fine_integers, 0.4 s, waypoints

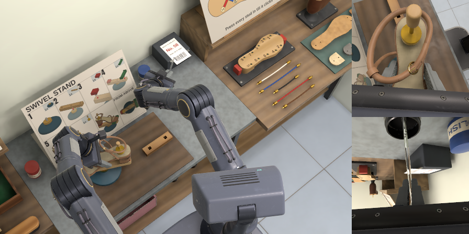R 675 -387 927, 36 -78 -51, 91 42 0, 4. L 528 10 927, -21 -46 -86, -90 43 0, 51. Base. Camera -161 325 2590, 35 -32 -88, -62 -78 4
67526,-38709,92667,11754,18384,-6649,441,52753,1049,92661,14301,-22568,3883,5111,0,0,0

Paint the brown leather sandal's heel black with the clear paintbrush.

68075,-40307,96425,11820,18498,-6652,0,52742,1003,92583,14439,-22478,3810,3250,-16,2,-1
